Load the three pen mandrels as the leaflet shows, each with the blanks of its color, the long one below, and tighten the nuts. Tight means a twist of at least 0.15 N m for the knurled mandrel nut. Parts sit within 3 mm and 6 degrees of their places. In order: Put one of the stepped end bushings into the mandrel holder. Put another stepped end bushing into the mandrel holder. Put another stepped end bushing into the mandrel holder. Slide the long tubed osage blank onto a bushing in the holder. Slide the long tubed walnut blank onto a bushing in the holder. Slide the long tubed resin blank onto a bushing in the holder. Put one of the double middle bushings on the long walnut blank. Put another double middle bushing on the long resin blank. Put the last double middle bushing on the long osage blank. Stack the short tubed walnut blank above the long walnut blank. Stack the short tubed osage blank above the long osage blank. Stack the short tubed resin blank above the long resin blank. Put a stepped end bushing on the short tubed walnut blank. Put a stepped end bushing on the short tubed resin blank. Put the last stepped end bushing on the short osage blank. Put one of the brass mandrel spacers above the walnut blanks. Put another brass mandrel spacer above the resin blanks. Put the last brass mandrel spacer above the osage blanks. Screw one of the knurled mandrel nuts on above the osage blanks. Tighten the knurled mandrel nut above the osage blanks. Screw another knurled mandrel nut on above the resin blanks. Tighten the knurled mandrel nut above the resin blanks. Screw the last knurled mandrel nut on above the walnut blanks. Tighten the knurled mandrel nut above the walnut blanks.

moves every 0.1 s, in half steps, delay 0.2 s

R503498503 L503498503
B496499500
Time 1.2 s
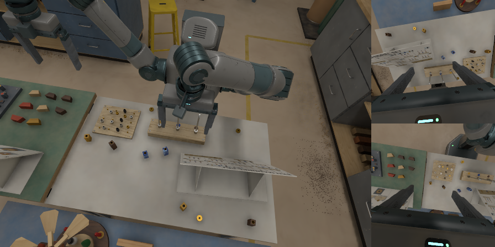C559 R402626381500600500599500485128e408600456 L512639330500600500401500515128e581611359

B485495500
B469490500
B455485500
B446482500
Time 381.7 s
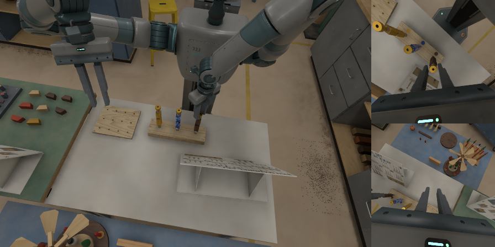C559 R449619335508592462402500480025e390600409 L531682372500600500577500564033e585549375

L501500504499546501467
L500500503499590501500
L501500501500628500500
L501500501500642500500
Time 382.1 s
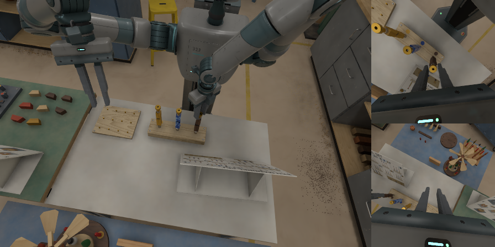C559 R449619336508592462402500480025e390600409 L531682373500600500591500542024e586550372

L501500501500646500500
L501500501500648500500
L501500501500646500500
L501500501500646500500e534572427
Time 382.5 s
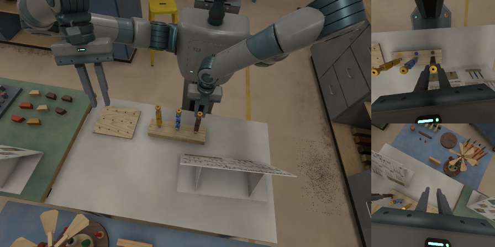C559 R450619335508592462402500480025e390600409 L531682373500600500597500474024e594559359

L501500501500646500500
L501500501501648501500e525568443
L501500501500648500500
L501500501500648500500
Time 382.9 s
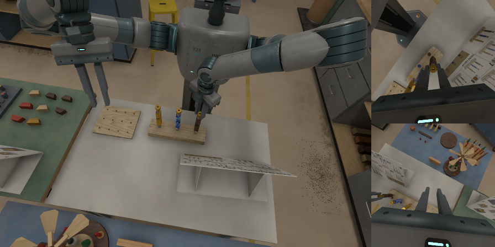C559 R449619335508592462402500480025e390600409 L531682372500600499548499412024e599570349

L501500501500646500500
L500500503501646499500e514568453
L500500503501646499500
L500500503501646499500e508560464
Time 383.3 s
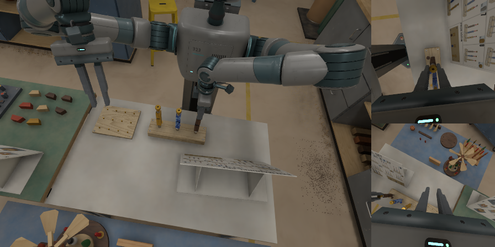C559 R449619335508592462402500480025e390600409 L531682372500600499470499405024e602580341

L500500503500646500500
L500500503500648500500e508558469
L500500503500648500500
L500500503500640500500e504554475
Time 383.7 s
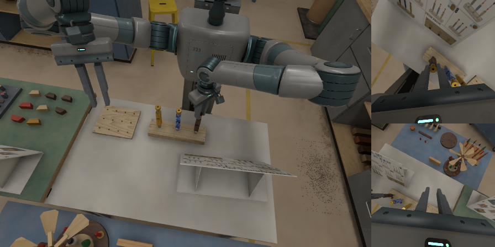C559 R449619335508592462402500480025e390600409 L531682372500600499406500465024e603589336

L501500504500602500500
L501500504500558500500
hold
hold
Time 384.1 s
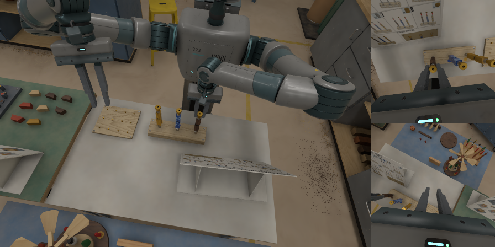C559 R450619335508592462402500480025e390600409 L531682372500600499401500516024e603595333

hold
hold
L503500503501488499514
L503500503501476499509
L503494503501464499500
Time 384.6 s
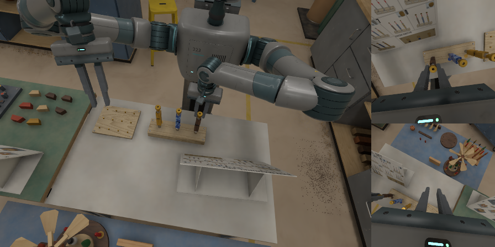C559 R450619335508592462402500480025e390600409 L531682372500600499402500519024e603596333

L503488503500460500500
L501482501499460501500e505474512
L501482501499460501500e505472512
L501480501500460500500e505474512
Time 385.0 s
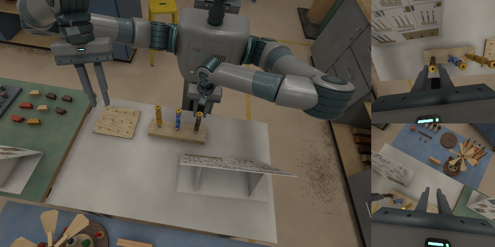C559 R449619335508592462402500480025e390600409 L531682373500600500400500502033e603593334

L503482503500462500500e506478510
L504486502500474500500e507486507
hold
L501496501500494500500
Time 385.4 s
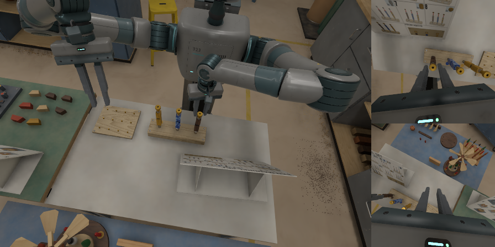C559 R449619335508592462402500480025e390600409 L531679373500600500402500479033e604589336

L501498501
hold
hold
L503500503500500500481
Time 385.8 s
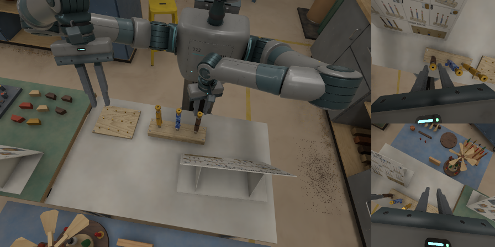C559 R449619335508592462402500480025e390600409 L531678372500600500403500476033e604589337

hold
hold
hold
hold
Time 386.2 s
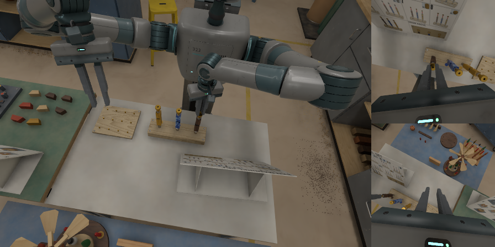C559 R449619335508592462402500480025e390600409 L531679373500600500403500476014e604589336

L501502501
L501506501
L503512500
L504516502500520500500
L504522502500554500500
L504524502500588500500e497548476
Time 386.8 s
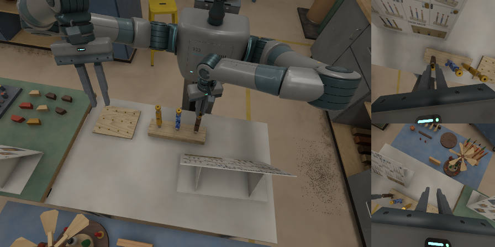C559 R449618336508592462402500480025e390600409 L531679373500600500403500476014e604589336

L504524502500608500500e497554476
L503524500500616500500e497554476
L503524500500618500500e496558477
L503524500500618500500e496558477
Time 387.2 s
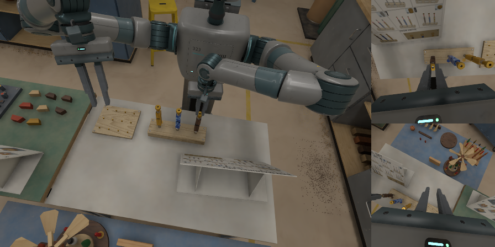C559 R450619336508592462402500480025e390600409 L531679373500600499402500520014e604595334

L503524500500618500500e496558477
L503524500500616500500e493558480
L503524500500612500500e494554481
L501524501500604500500e494548484
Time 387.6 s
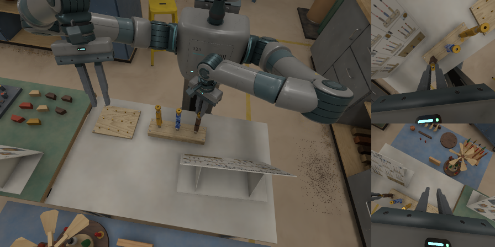C559 R450619336508592462402500480025e390600409 L531679373500600500433500575014e604601331

L500524500500594500500
L500524500500582500500
L500524500500570500500
L500524500500552500500
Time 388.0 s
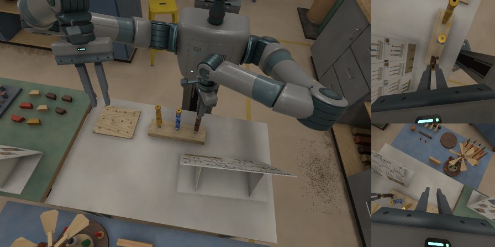C559 R450619336508592462402500480025e390600409 L531679373500600500482500598014e603606329

L501524501500532500500
hold
hold
hold
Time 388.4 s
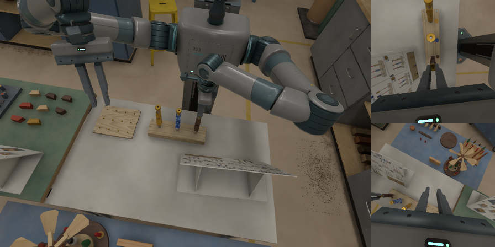C559 R450619336508592462402500480025e390600409 L531679373500600500508500600014e603608329

hold
L503516500
L503508500
L503500500
L503494500
L501492501
